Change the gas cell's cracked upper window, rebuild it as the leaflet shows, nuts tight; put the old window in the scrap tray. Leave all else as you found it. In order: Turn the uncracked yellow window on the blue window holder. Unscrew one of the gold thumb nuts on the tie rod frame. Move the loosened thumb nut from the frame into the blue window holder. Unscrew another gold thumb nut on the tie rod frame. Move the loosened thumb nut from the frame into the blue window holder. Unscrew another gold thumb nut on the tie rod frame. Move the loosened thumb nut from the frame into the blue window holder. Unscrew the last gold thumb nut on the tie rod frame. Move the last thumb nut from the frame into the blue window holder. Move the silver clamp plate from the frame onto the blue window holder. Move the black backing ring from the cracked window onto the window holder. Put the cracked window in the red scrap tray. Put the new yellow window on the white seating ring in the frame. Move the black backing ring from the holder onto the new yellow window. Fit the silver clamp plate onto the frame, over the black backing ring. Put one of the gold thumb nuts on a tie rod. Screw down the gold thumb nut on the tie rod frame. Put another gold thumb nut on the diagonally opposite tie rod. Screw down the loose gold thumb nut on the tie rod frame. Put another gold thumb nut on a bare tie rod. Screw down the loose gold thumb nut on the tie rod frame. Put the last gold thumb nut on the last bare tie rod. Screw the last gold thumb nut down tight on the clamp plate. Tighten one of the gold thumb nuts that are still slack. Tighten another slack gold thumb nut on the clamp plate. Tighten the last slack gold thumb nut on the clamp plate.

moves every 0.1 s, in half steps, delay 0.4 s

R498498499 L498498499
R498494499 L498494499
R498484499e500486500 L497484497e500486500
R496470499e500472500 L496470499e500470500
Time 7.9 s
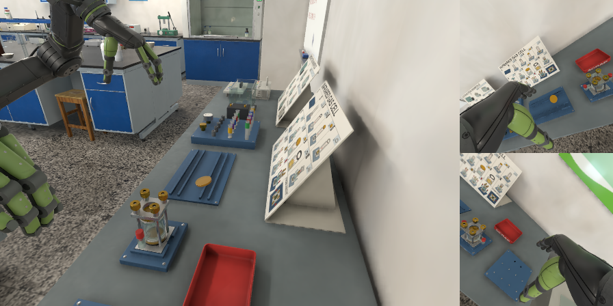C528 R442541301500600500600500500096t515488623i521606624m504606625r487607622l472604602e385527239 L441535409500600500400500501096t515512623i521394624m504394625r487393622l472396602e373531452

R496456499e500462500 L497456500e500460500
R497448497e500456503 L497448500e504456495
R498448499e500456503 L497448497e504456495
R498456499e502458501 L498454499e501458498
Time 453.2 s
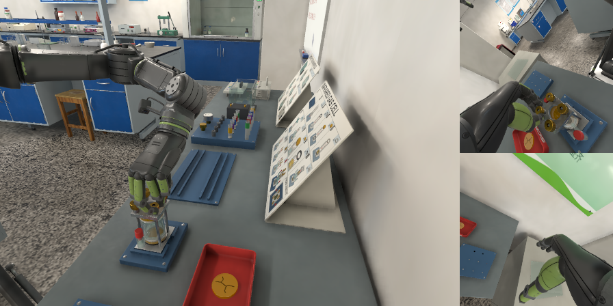C528 R428508259500600500591500458096t515488623i521606624m504606625r487607622l472604602e351494227 L466581350504599486557509582010t516465624i524439626m506443625r490459557l478459552e431532429

L496500502503580500500i499511496m500506497e511474414
Re502500501 L497500503501556498500t500491497i499506498m500501499e504460443
L500498506501528498500t504501500i499500500m500497501
L500498506501508498500t504506501i500497500m500494502
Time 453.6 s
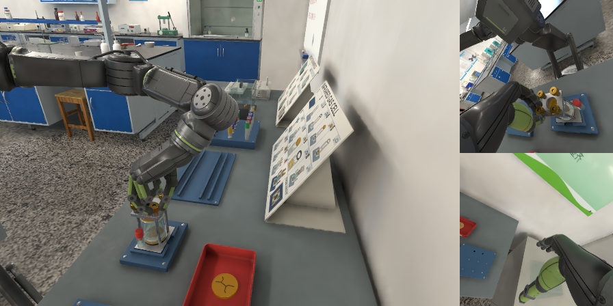C528 R428508259500600500591500458096t515488623i521606624m504606625r487607622l472604602e351494226 L466581349492599487599509507009t515466624i524439625m506445625r490457556l478458551e441531400

L500500506t504507501i500495500m500493501
Lt503509501i500492500m500488501r500501502l500501501
Lt502507500i500495500m500490500r500502504l501502503
Lt500504500i500499500m500492500r500501503l501502506
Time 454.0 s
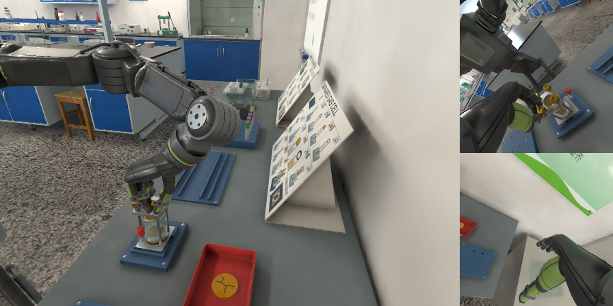C528 R428508258500600500591500458096t515488623i521606624m504606625r487607622l472604602e350494227 L465581349488599491596509473007t512464623i523438625m506446624r490457556l478458551e442526392

Lt499500500m500497500r500501506l500501504
hold
L497496500t500499500i500501500m500499501l500500502
Lr500500502
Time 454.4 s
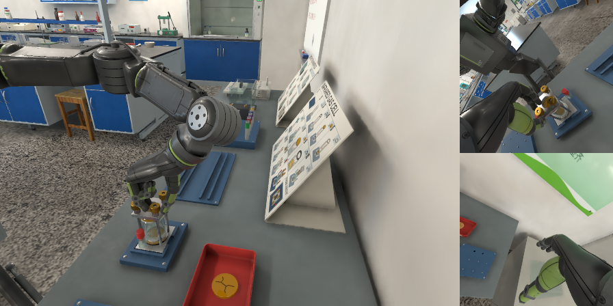C528 R428508259500600500591500458096t515488623i521606624m504606625r487607622l472604602e350494227 L466581349488599492596509473026t516474624i524431625m506435625r490459558l478460553e442526393

Lm500499501r500500502
Ll500500501
Lm500501500r500500502
L497496500l501500501
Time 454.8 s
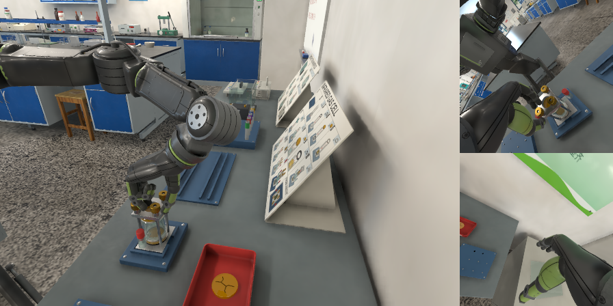C528 R428508259500600500591500458096t515488623i521606624m504606625r487607622l472604602e350494227 L466581349488599491596509473026t515473624i524433625m506433625r490459564l478460558e442526393

Re504502501 L497488500l501501501e501486493
L496474502500498500500e498476499
L493460508500474500500e499478526
L493452518500444500500t500505500i500495500m500495500e495476561
L490448536500416500500t500516500i500483500m500483500e482476609
L484446555500396500500t500527500i500472500m500472500e466484650
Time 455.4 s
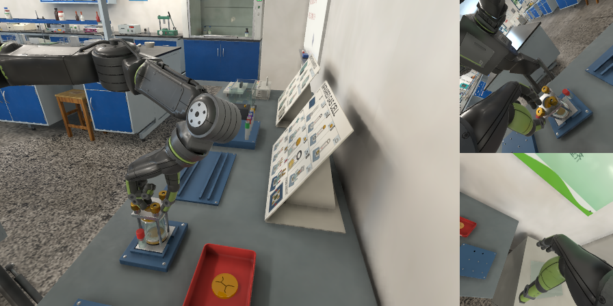C528 R428508259500600500591500458096t515488623i521606624m504606625r487607622l472604602e351494227 L466578349489599491596509474025t515473624i524433625m506434625r490460566l479461559e442523393

L481446565497386500500t500532499i500467499m500466500e441488669
L478454571497382500500t500524498e416490668
L475462571499382502500
L477462570500384500500
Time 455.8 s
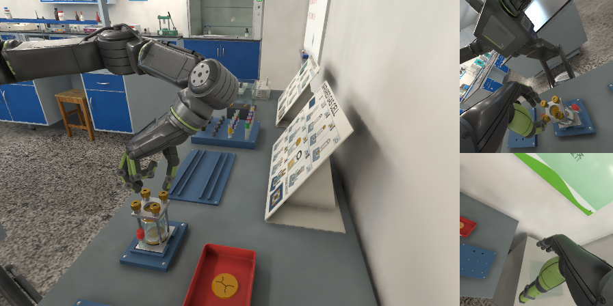C528 R428508259500600500591500458096t515488623i521606624m504606625r487607622l472604602e351494227 L464568356495599488595508531056t515488625i524417626m506417626r490460566l479461559e437518416

L477466567500386500500
L478470563497390500500
L481474552497404500500
L486478541499424502500
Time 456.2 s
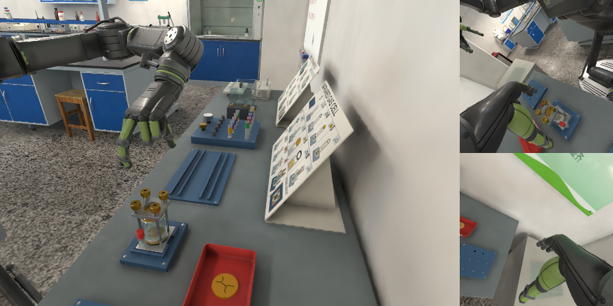C528 R428508259500600500591500458096t515488623i521606624m504606625r487607622l472604602e351494227 L460559372507599489536508593096t515511623i524394624m506394626r490460566l479461559e415519449

L492486522500454500500
L495494506500482500500
hold
hold
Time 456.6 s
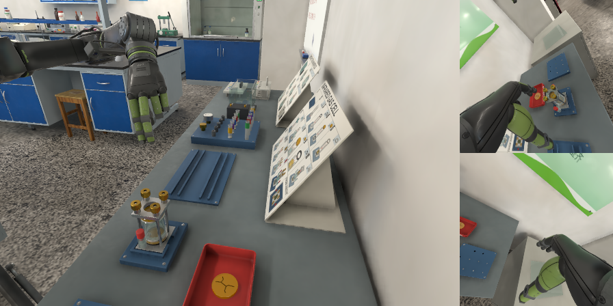C528 R428508259500600500591500458096t515488623i521606624m504606625r487607622l472604602e351494227 L456554384513599495466509594096t515512623i524394624m506394626r490460566l479461559e395526462

hold
hold
hold
hold
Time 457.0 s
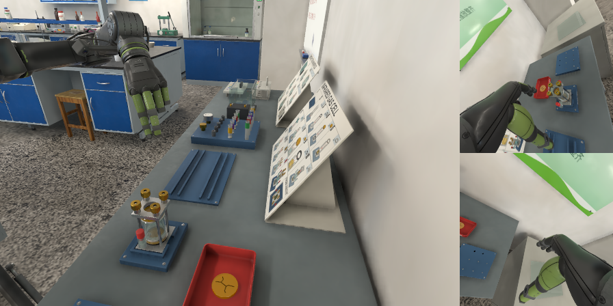C528 R428508259500600500591500458096t515488623i521606624m504606625r487607622l472604602e351494227 L456554385514599496459509591096t515512623i524394624m506394626r490460566l479461559e393526463

hold
hold
hold
hold
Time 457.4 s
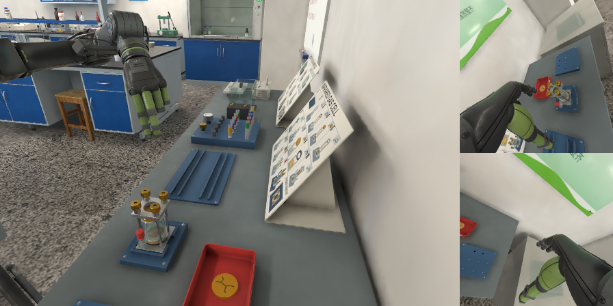C528 R428508259500600500591500458096t515488623i521606624m504606625r487607622l472604602e351494227 L456554385513599496459509591096t515512623i524394624m506394626r490460566l479461559e393526463

hold
hold
hold
hold
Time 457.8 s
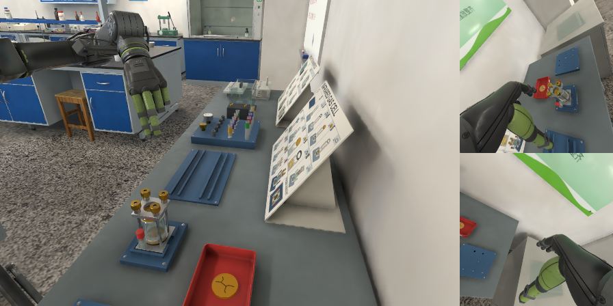C528 R428508259500600500591500458096t515488623i521606624m504606625r487607622l472604602e351494227 L456554385513599496459509591096t515512623i524394624m506394626r490460566l479461559e394526463

hold
hold
hold
hold
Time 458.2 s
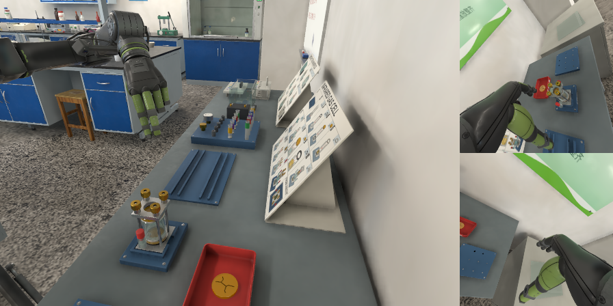C528 R428508259500600500591500458096t515488623i521606624m504606625r487607622l472604602e351494227 L456554385513599496459509591096t515512623i524394624m506394626r490460566l479461559e394526463

done
